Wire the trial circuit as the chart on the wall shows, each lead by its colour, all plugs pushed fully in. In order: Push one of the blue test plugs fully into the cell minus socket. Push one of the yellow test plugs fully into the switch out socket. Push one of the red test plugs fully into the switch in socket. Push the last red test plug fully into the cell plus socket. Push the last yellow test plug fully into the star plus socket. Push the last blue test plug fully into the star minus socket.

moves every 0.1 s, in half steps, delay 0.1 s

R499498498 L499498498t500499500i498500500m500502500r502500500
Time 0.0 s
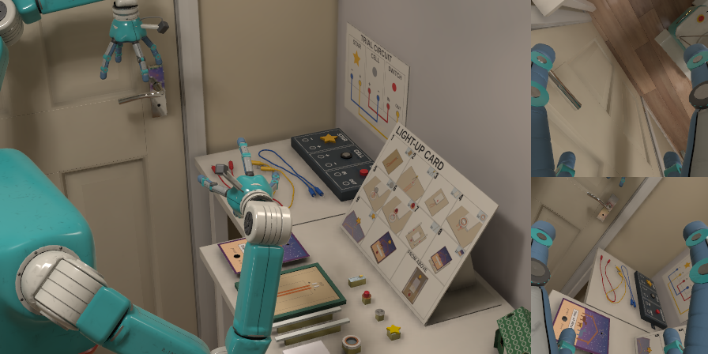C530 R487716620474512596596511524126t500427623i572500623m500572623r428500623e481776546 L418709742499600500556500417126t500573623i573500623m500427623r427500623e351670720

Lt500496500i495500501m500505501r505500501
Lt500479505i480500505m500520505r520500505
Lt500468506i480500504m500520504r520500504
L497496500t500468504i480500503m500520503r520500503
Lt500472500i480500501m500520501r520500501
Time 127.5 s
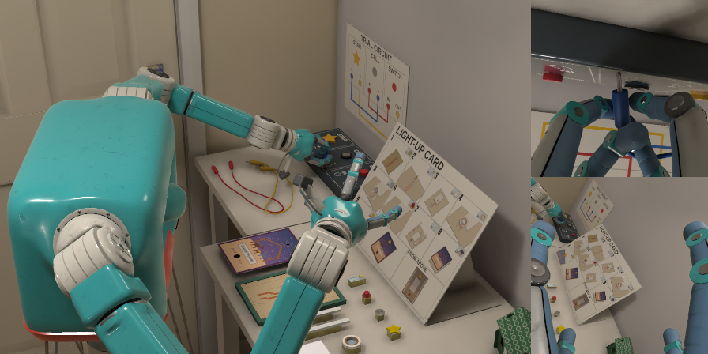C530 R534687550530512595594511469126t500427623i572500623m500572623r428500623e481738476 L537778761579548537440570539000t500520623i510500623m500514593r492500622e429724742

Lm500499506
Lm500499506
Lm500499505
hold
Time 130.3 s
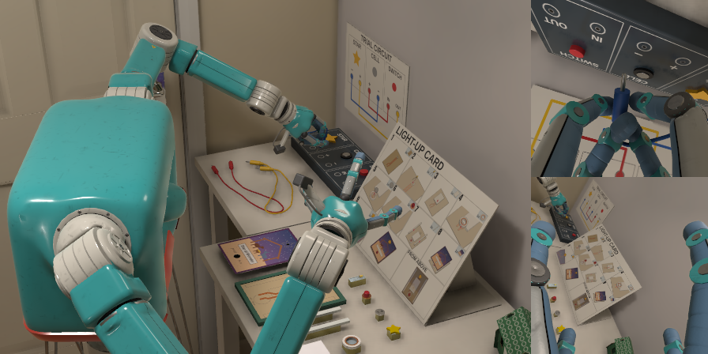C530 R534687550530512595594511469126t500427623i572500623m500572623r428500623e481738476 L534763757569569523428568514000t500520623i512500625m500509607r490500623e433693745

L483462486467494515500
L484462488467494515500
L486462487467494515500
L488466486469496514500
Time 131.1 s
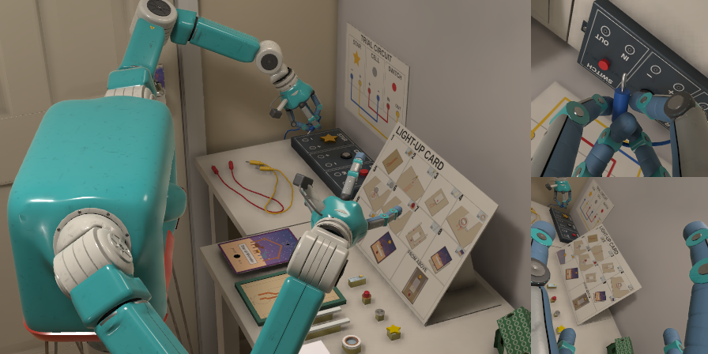C530 R534687550530512595594511469126t500427623i572500623m500572623r428500623e481738476 L529751752554584499417553486000t500520623i512500625m500509607r490500623e433681742

L499498498498500501500
hold
hold
hold
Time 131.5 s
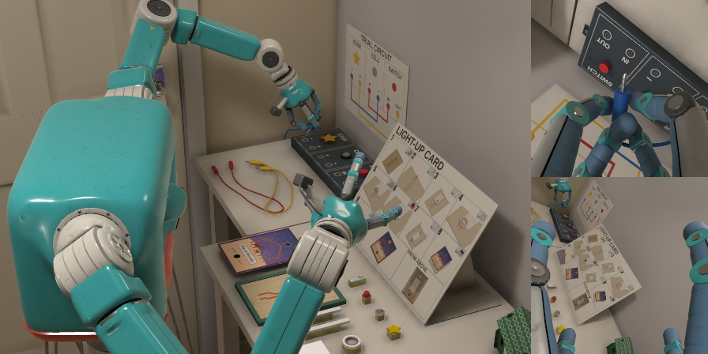C530 R534687550530512595594511469126t500427623i572500623m500572623r428500623e481738476 L529751752554584498416553485000t500520623i512500625m500509607r490500623e433681743

hold
hold
hold
L496490497498502501500
L494484494494502501500
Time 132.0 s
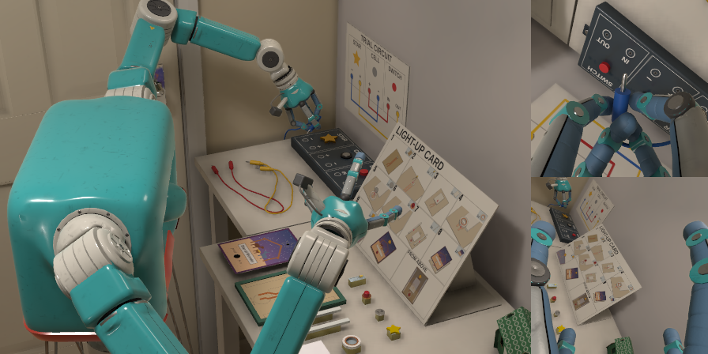C530 R534687550530512595594511469126t500427623i572500623m500572623r428500623e481738476 L529751752553585497416553485000t500520623i512500625m500509607r490500623e433681742

L491474491488504504500
L486468487486506508500
L482458483482508510500
L480448479478510510500
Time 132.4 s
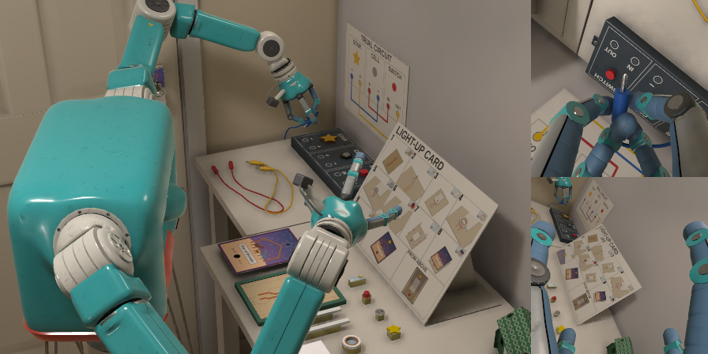C530 R534687550530512595594511469126t500427623i572500623m500572623r428500623e481738476 L526745749549586487413547484000t500520623i512500625m500508608r490500623e433676741

L476440477474512512500
L474434473472512515500
L473432471472514515500
L473432471471514514500
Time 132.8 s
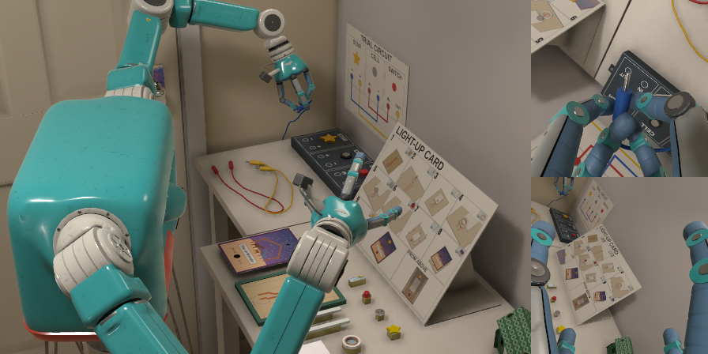C530 R534687550530512595594511469126t500427623i572500623m500572623r428500623e481738476 L521732743538586466408534483000t500520623i512500625m500508608r490500623e432673740

L472434474469512514500
L472434474470512516500
L471434472472514515500
L473434471472514515500
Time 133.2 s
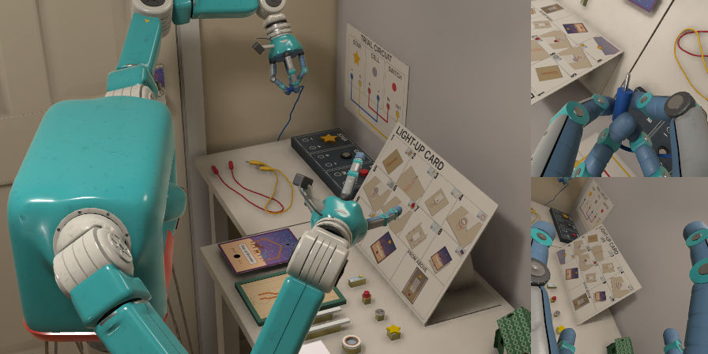C530 R534687550530512595594511469126t500427623i572500623m500572623r428500623e481738476 L515718737525580445403521486000t500520623i512500625m500508608r490500623e434676741

L473434471470514516500
L472436474470514516500
L475440475473512513500
L476446477476510511500
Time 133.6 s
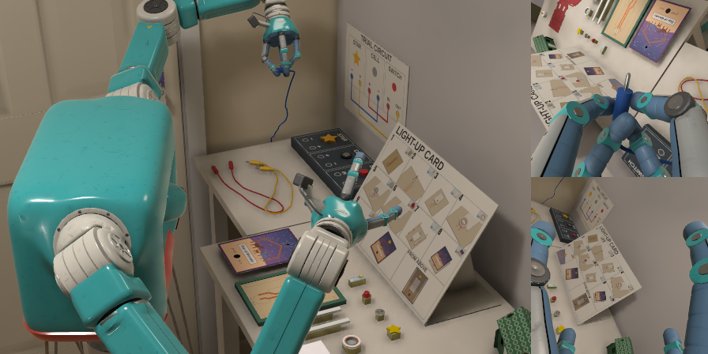C530 R534687550530512595594511469126t500427623i572500623m500572623r428500623e481738476 L509705731511568428401508492000t500520623i512500625m500508608r490500623e437682743

L480456479481510510500e512506501
L485464485484508509500
L490474490488506507500
L492482493491504505500
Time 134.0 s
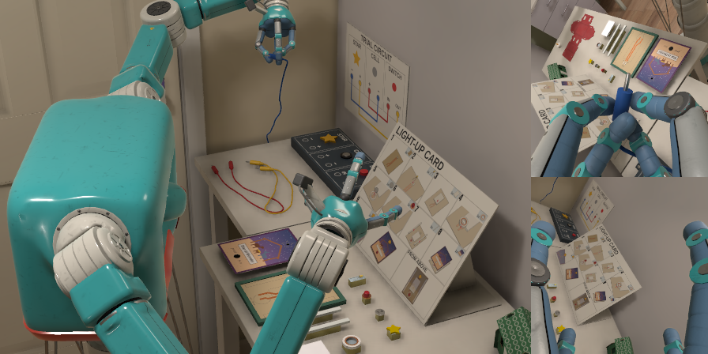C530 R534687550530512595594511469126t500427623i572500623m500572623r428500623e481738476 L506697727503559419400501497000t500520623i512500625m500508608r490500623e440683743

hold
hold
hold
hold
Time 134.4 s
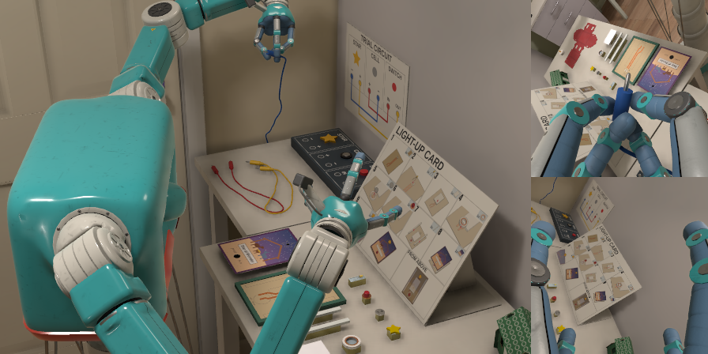C530 R534687550530512595594511469126t500427623i572500623m500572623r428500623e481738476 L505696726502558418400500498000t500520623i512500625m500508608r490500623e440683743

hold
L497498499
hold
hold
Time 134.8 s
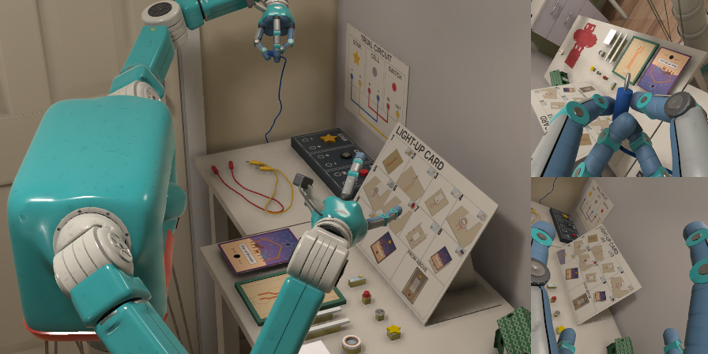C530 R534687550530512595594511469126t500427623i572500623m500572623r428500623e481738476 L505696726502558418400500498000t500520623i512500625m500508608r490500623e440683743

hold
L501494497
L502490495
L503484489
L505478484
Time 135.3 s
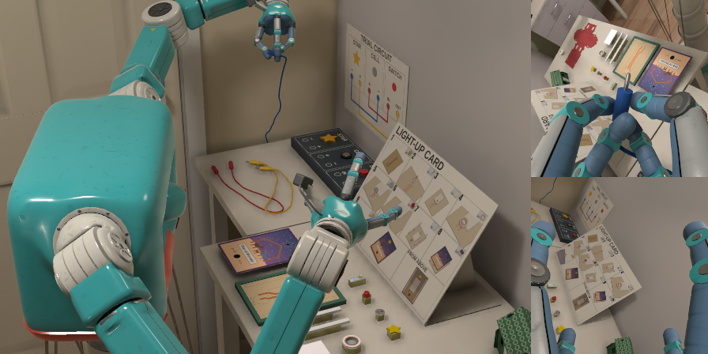C530 R534687550530512595594511469126t500427623i572500623m500572623r428500623e481738476 L506695725502558418400500498000t500520623i512500625m500508608r490500623e440683743

L507472480
L508468477
L508466477
L508466477
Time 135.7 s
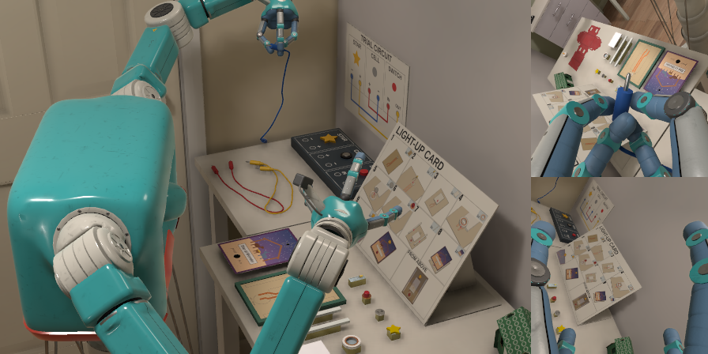C530 R534687550530512595594511469126t500427623i572500623m500572623r428500623e481738476 L508689721502558418400500498000t500520623i512500625m500508608r490500623e443684742

L508466477
L508466477
L510468476
L510468476
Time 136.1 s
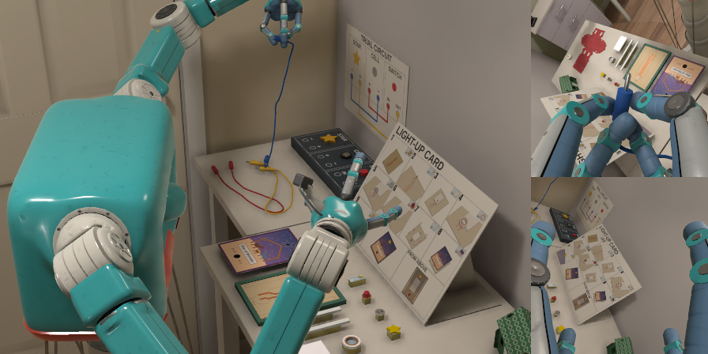C530 R534687550530512595594511469126t500427623i572500623m500572623r428500623e481738476 L510682716502557418400500498000t500520623i512500625m500508608r490500623e447684742

L510466476
L508466477
L507470480
L505476484
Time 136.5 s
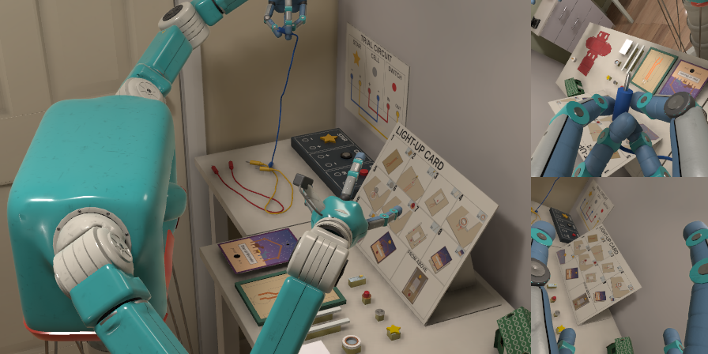C530 R534687550530512595594511469126t500427623i572500623m500572623r428500623e481738476 L512676711502557418400500497000t500520623i512500625m500508608r490500623e452684741

L502482487
L502486492
hold
L499496498
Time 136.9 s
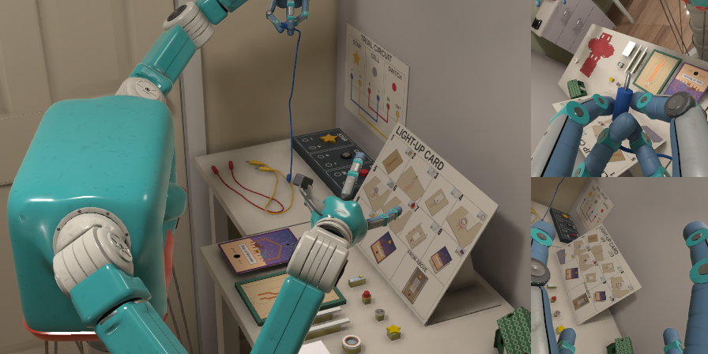C530 R534687550530512595594511469126t500427623i572500623m500572623r428500623e481738476 L513673709502557418400500497000t500520623i512500625m500508608r490500623e454684740

L497498499502500499500
hold
hold
hold
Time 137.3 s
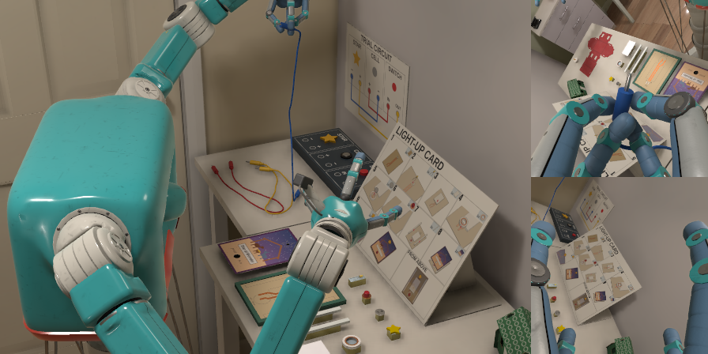C530 R534687550530512595594511469126t500427623i572500623m500572623r428500623e481738476 L513673709502558418400500497000t500520623i512500625m500507608r490500623e454683740

hold
hold
hold
hold
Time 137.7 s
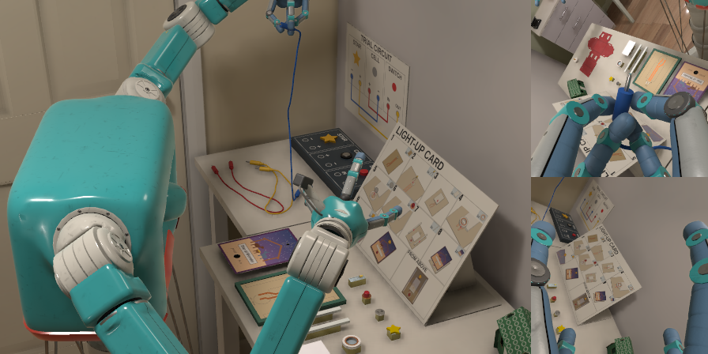C530 R534687550530512595594511469126t500427623i572500623m500572623r428500623e481738476 L513673709502558418400500497000t500520623i512500625m500507608r490500623e454683740

hold
hold
hold
hold
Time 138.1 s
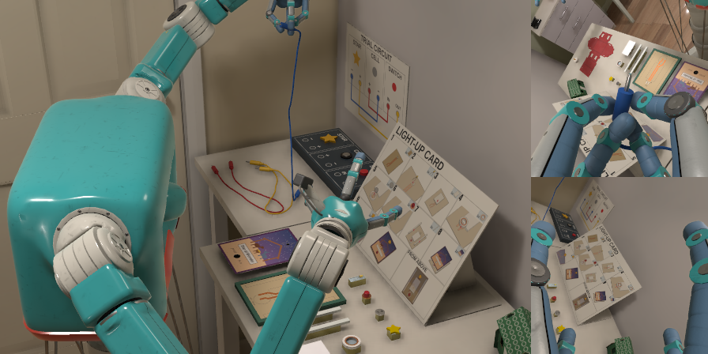C530 R534687550530512595594511469126t500427623i572500623m500572623r428500623e481738476 L513673709502558418400500497000t500520623i512500625m500507608r490500623e454683740

L501496502499498498500
L505496502497498495500
L511494503497496490500
L514492504496494488500
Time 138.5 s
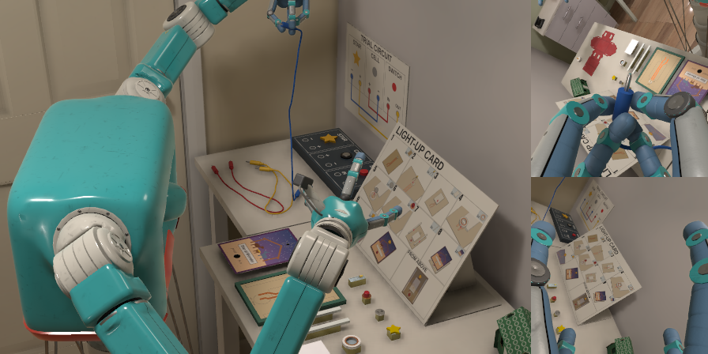C530 R534687550530512595594511469126t500427623i572500623m500572623r428500623e481738476 L515673709506556418400504496000t500520623i512500625m500507608r490500623e454684740

L519490506495490482500
L524490507493488479500
L527488508491488475500
L532488508490486473500
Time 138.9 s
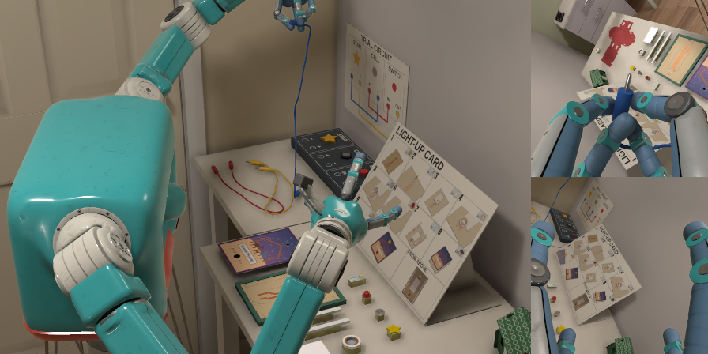C530 R534687550530512595594511469126t500427623i572500623m500572623r428500623e481738476 L520671711520550416402518487000t500520623i512500625m500507608r490500623e452684741

L532490508490486473500
L530492504493488474500
L525498500495490478500
L518506495499494482500e496518505
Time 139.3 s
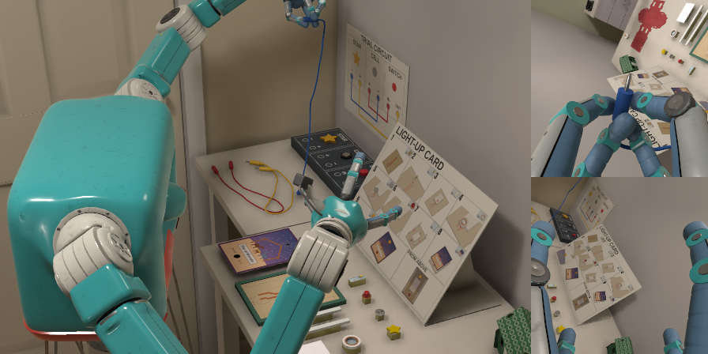C530 R534687550530512595594511469126t500427623i572500623m500572623r428500623e481738476 L527670712536541416409535478000t500520623i512500625m500507608r490500623e449686742

L510516490504498486500e500526504
L505526484507502492500e502528504
L497534477512506498500
L491542471517510502500
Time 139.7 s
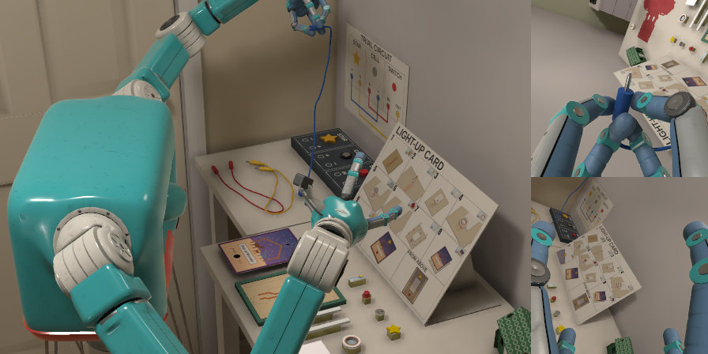C530 R534687550530512595594511469126t500427623i572500623m500572623r428500623e481738476 L529676709538543418411541481000t500520623i512500625m500507608r490500623e449691743

L487546468518512504500
L486552469521512505500
L487554475521512505500
L489554479522514504500
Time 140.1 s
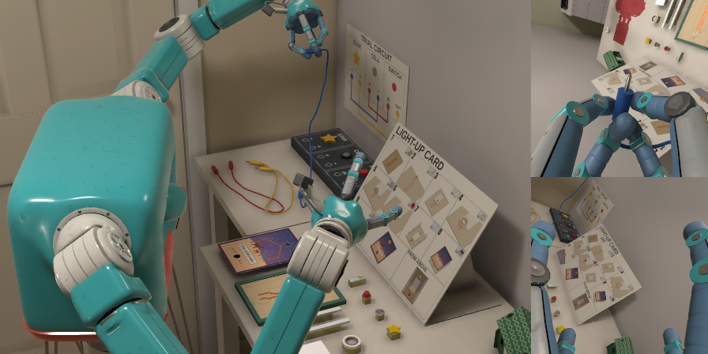C530 R534687550530512595594511469126t500427623i572500623m500572623r428500623e481738476 L526687702529556422409541495000t500520623i512500625m500507608r490500623e448692743

L492558486522514502500
L494560494523512501500
L496560500523512501500
L497552504521510500500
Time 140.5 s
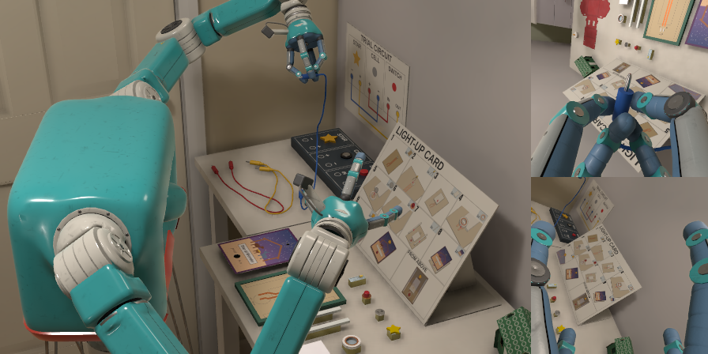C530 R534687550530512595594511469126t500427623i572500623m500572623r428500623e481738476 L525701701521569431408539511000t500520623i512500625m500507608r490500623e449694743

L498544505516508500500
L498536505513506500500
L497526504511504499500
L498516501506504499500i497500498m500505496
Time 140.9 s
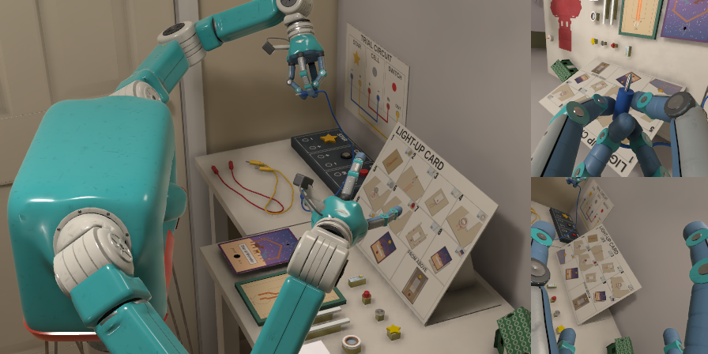C530 R534687550530512595594511469126t500427623i572500623m500572623r428500623e481738476 L525709702518576437409537519000t500520623i512500625m500507609r489500623e449696743

L498506501504502500500t500498499i495500496m500508492
Lt500497499i494500496m500510489
Lt500496498i492500495m500504495
Lt500498499i493500496m500499501
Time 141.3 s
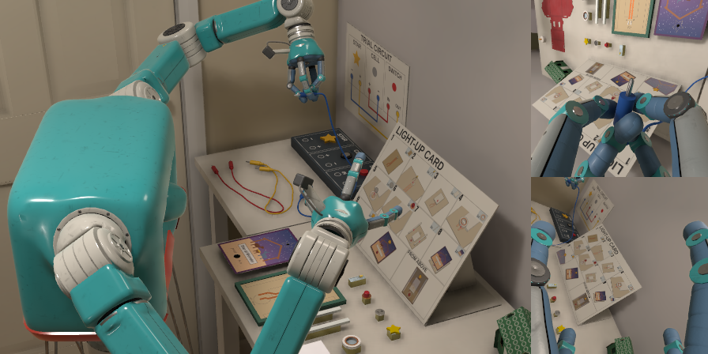C530 R534687550530512595594511469126t500427623i572500623m500572623r428500623e481738476 L525710702517577439409537521000t500518622i508500621m500515600r491500622e449696743

Lt500501500i499500500m500495505
Lt500503502i502500503m500491510
Lt500503502i504500504m500488513
L498496501i505500503m500487512
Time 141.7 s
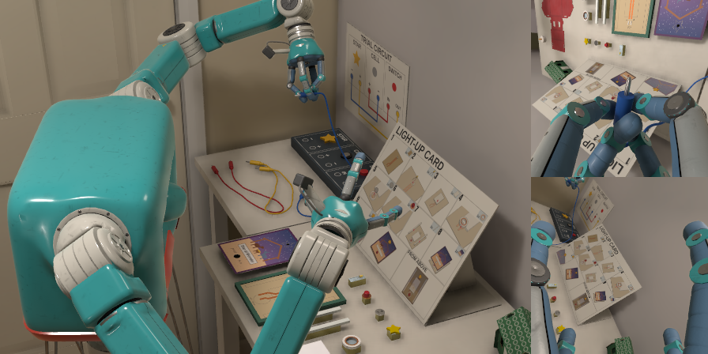C530 R534687550530512595594511469126t500427623i572500623m500572623r428500623e481738476 L525710702517577439409537521000t500520623i511500625m500510606r491500622e449696743

Lm500488510
Lt500499499i497500498m500493505
Li495500497m500502498
Lm500507493
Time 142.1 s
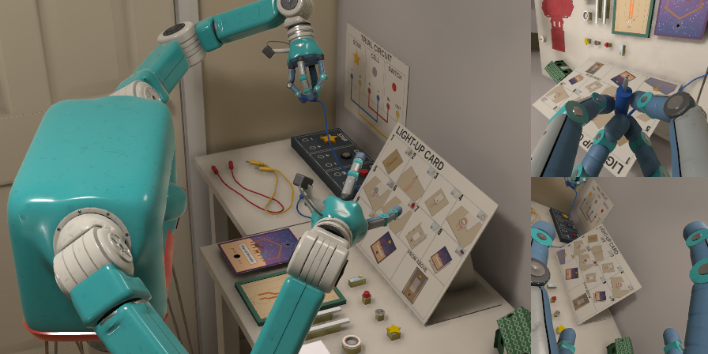C530 R534687550530512595594511469126t500427623i572500623m500572623r428500623e481738476 L525710702518577439409537521005t500521623i513500625m500502613r491500622e449696743

Lt500498499m500508493
Lt500497499m500506495
Lt500496498
Lt500495498
